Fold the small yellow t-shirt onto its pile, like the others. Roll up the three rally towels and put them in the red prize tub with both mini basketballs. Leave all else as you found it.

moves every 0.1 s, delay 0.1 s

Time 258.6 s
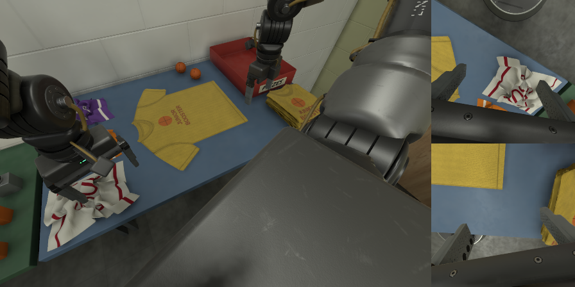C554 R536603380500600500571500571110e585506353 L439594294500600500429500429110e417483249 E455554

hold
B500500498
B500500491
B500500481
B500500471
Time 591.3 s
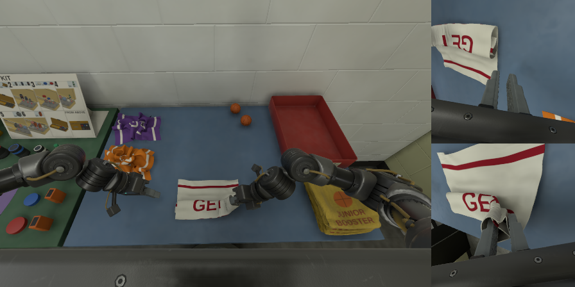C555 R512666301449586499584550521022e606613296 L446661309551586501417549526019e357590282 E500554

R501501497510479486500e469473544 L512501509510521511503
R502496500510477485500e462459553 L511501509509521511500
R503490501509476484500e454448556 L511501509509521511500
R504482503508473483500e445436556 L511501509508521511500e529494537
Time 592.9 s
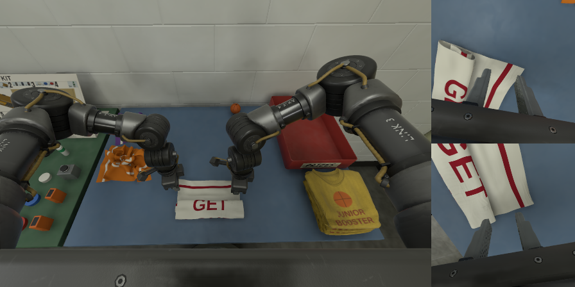C555 R517658317500600500504500600038e569561333 L461666322503600500491500600038e405573327 E500554

hold
hold
L499499499500500500500
hold
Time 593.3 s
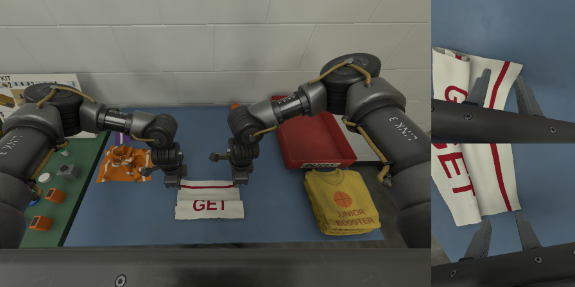C555 R518658321500600500497500600038e569560333 L462667322500600500497500600038e407573328 E500554

R501506501 L501503501500501500500
R501517504 L501509503500502500500
R501526506500499500497 L500513504500503500497
R500529507 L500514504500503500500
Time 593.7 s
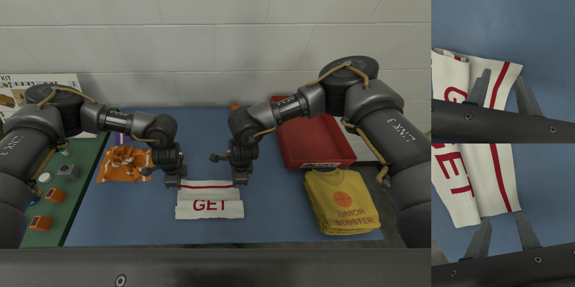C555 R518663322500600500497500600038e569565332 L462669323500600500499500600038e407575327 E500554

R500529507 L501514504500503500500
R501529507501500501496 L501515504500503500500
R501525506 L501514503501503500500
R501517503500499500500 L500511502
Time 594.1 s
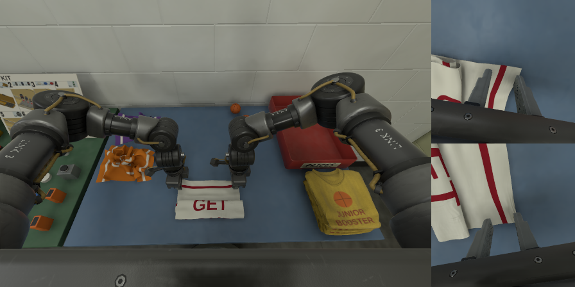C555 R518674325500600500496500600034e569573331 L462675325500600500504500600035e408579326 E500554

R500509501500499500500 L500508500
R499505500 L500505500
L500503500
R500502499 L500502500500500500497
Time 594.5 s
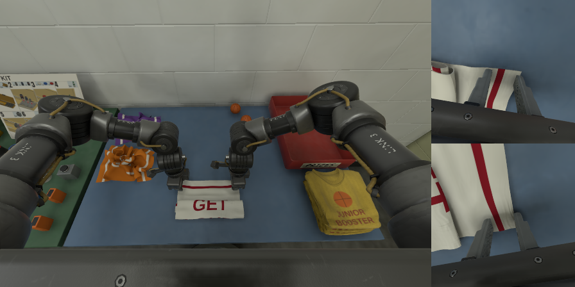C554 R518678325500600500496500600034e569575330 L462678325500600500505500600035e409580326 E500554

Re498497501 L500501500499500500496
hold
L500502500500500500503
hold
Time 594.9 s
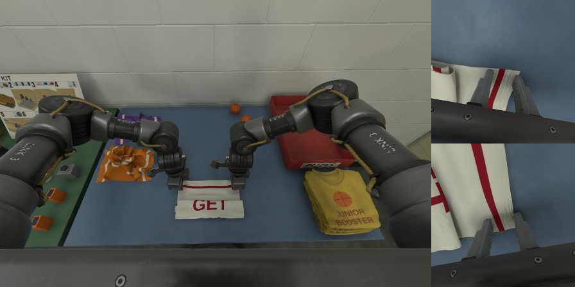C554 R518678325500600500495500600033e568574331 L462678325500600500505500600031e409580326 E500554

R500502500500500500493 L500501500500500500496
hold
hold
hold
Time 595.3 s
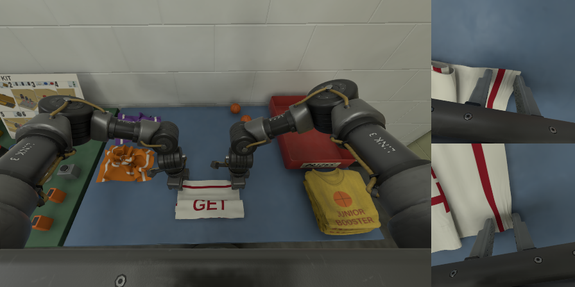C554 R518678325500600500495500600027e568574331 L462678325500600500505500600028e408580326 E500554

L500501500500500500497
hold
R500502500500500500493 L500502500500500500495
hold
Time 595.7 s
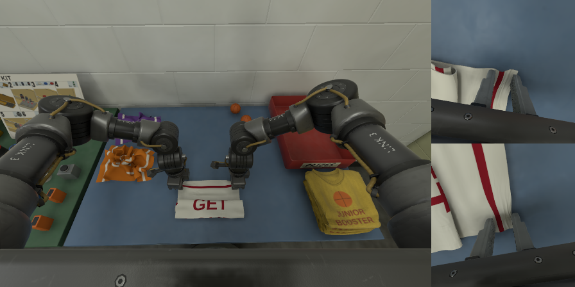C554 R518678325500600500495500600021e568574331 L462678325500600500505500600021e408580326 E500554

hold
hold
R500502500500500500493 L500501501500500500493
hold
hold
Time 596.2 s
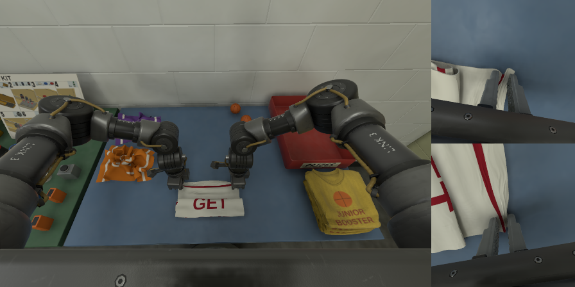C554 R518678325500600500495500600014e568574331 L462678325500600500505500600014e408580326 E500554

hold
R500502500500500500495 L499502500500500500494
hold
R500502501500501500497
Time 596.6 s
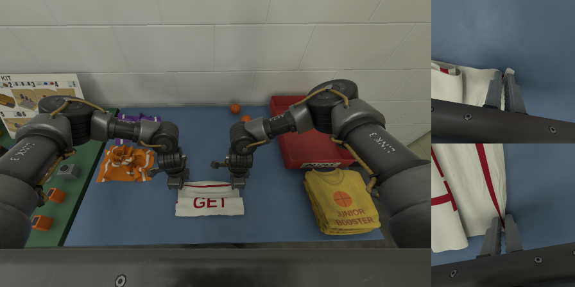C554 R518678325500600500495500600008e568574331 L462678325500600500505500600007e408580326 E500554

hold
R501502500500500500500 L499501500500500500495
hold
L500502501
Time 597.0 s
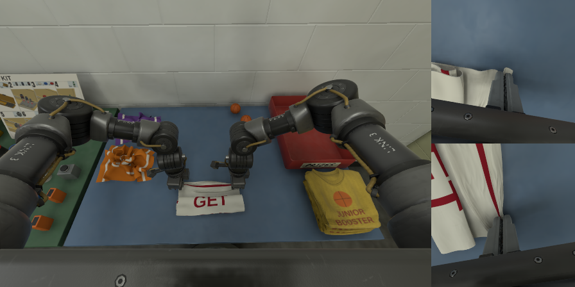C554 R518678325500600500496500600003e568574331 L462678325500600500505500600002e408580326 E500554

hold
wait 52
R500490502 L499490501501499500500
R500478504501500500500 L499478503
R499469507 L499469505501498500500e497476506
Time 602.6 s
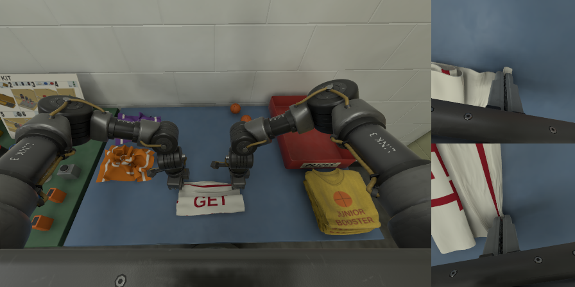C555 R518675326500600500496500600003e569571331 L462675325500600501504499600002e407578326 E500554

R499468506501500500500 L498467505501499501500e498474506
R498465509502500500500 L497464508502499501500e498467507
R497463513 L496463511502499500500e498462506
R496460517502501499500 L495461515502499500500e496458505
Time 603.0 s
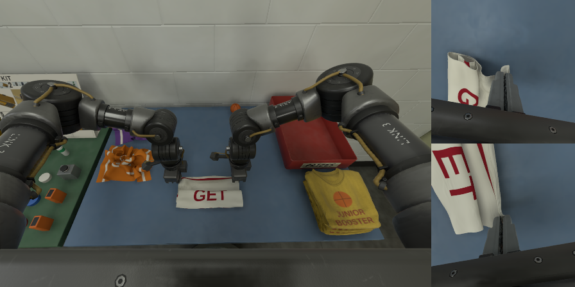C554 R517662329499600503496497600003e570561333 L461662328500600503503497600002e406565329 E500554

R494459519503501499500 L493460518503499500500e493463501
R492459521504501500500 L492459521503499500500e492463500
R491458523504501500500 L491458523503500500500e493456498
R492460525503501500500 L492460524503500501500e495457497
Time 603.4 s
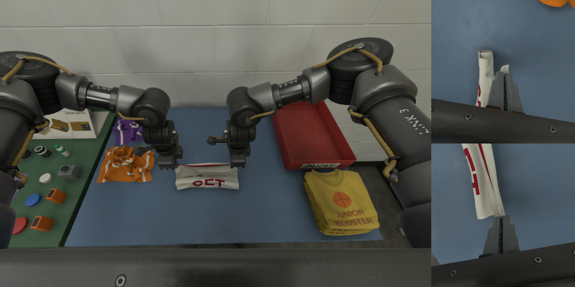C554 R515646337500600507497493600003e569548333 L459646336500600507501493600002e404549329 E500554

R492459526503500500500 L493459526504499501500e494461495
R493462526503500500500 L493461526504499500500
R493461528504500500500e491462495 L493461528504499500500
R493462530504500500500e490460493 L492462530504499500500
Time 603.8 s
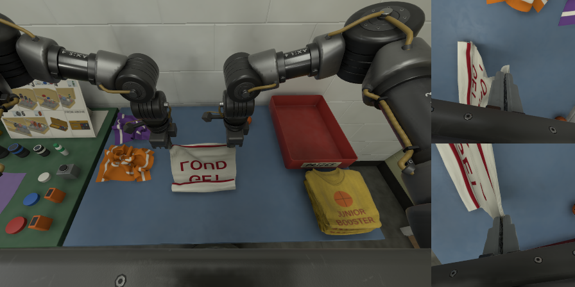C555 R511629347500599511498489599003e566535332 L455629346500599512501488599002e401535327 E500554

R493460533504500500500 L492461533504499500500e500465492
R493462534504500500500 L492462534504499500500e503466492
R494462535505500500500 L494461535504499500500e504471493
R495465534505500500500 L494464534504498500500e505480495
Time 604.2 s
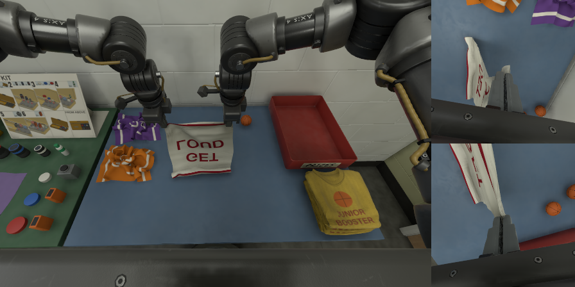C555 R509614360500599517497483599003e562523329 L453614359500599517499483599002e401523324 E500554

R494467533504500500500 L494467533505499500500
R494468532504500500500 L494469532505499500500
R496470530505500500500 L495471529505499500500
R497474525505500500500 L496473526505500501500
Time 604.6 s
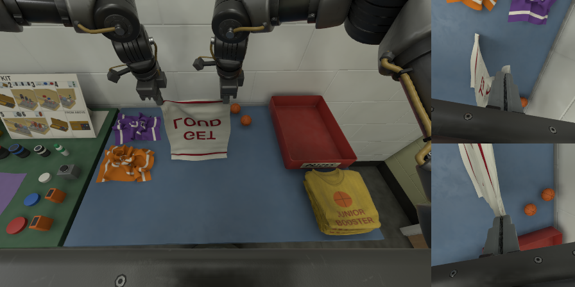C555 R507601374499598522497478598003e557517327 L450601372500597522498478597002e403517322 E500554

R498476524505500500500 L497475524505500501500
R498478522505500500500 L497477522505500501500
R498479521506500500500 L497480520505500500500
R498481519506500500500 L497481519506500500500
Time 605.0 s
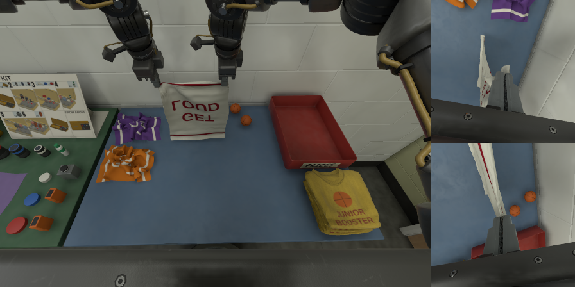C555 R505591383499596528497472596003e552514325 L449591381499596529498471596002e405513321 E500554

R498484517505501500500 L498484517505500500500
R500490510503500500500 L499490511
R501496504502500500500 L500496504502500500500
hold
